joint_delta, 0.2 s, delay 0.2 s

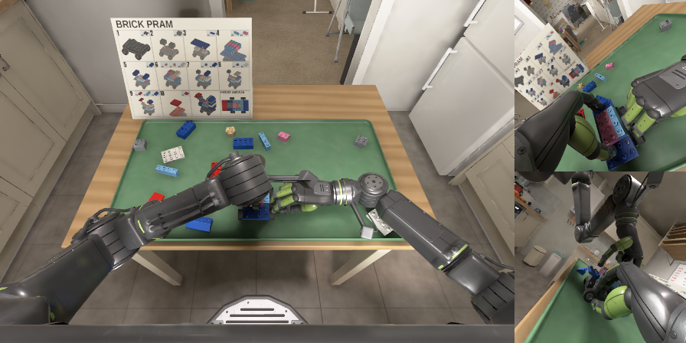R joints 18 39 -41 93 125 -56 -93, 369 -56 36, 0 69 -72, 1 72 69, 11, tips 15 33 124, 24 58 125, 7 61 125, -10 40 66, -21 39 60. L joints 38 13 -63 120 8 -110 66, 395 3 92, -1 0 -100, -100 0 1, 76, tips 15 -1 124, 23 -92 125, 7 -92 125, -10 -40 62, -22 -39 58. Torso joints 457. Base. Head 0 55. Camera 94 -1 595, 57 0 -82, 0 -100 0

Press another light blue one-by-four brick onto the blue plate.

R500567530541543479517501t499499501i499501500m500499500r500500500l500500500 L522493508511521472501499t500500500i500500500m500500500r500500503l501501501 B500500500 E501500
